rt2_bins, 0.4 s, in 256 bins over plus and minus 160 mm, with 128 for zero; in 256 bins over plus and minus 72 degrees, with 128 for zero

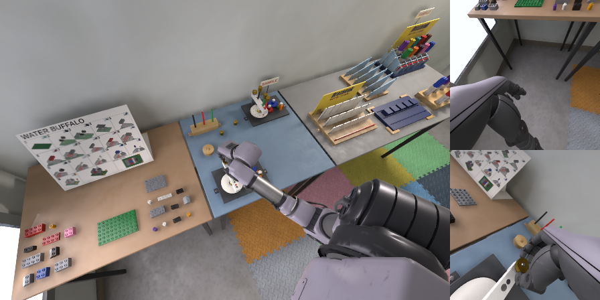R 421 -350 119, 0 -2 -100, 97 -25 0, 27, tips 14 25 124, 22 68 126, 5 66 125, -11 40 59, -27 38 54. L 76 288 52, -41 -35 -84, -86 -17 49, 96, tips 15 12 123, 26 -105 124, 5 -106 125, -16 -106 122, -40 -102 103. Base. Head -53 60. Camera 200 -53 855, 30 -40 -87, -80 -60 0

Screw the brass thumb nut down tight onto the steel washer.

0 128 129 127 129 129 212 182 128 128 128 128 128 128 128 129 128 128 128 131 128 128 132 128 128 128 128 128 128 0 128 128 128 128 128 128 128 128 128 128 128 128 128 128 128 128 128 128 128 128
